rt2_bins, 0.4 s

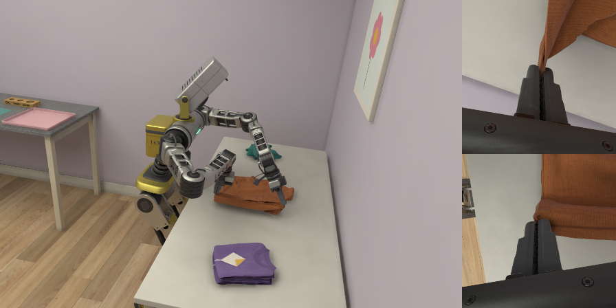R 249 -142 865, -22 24 -95, 97 19 -17, 2. L 561 -138 861, 48 -17 -86, 4 98 -18, 2. Base. Camera 514 -1608 1735, -13 90 -41, 98 18 8

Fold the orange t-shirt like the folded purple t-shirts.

0 127 102 102 110 130 108 255 127 102 101 129 123 126 255 128 128 128
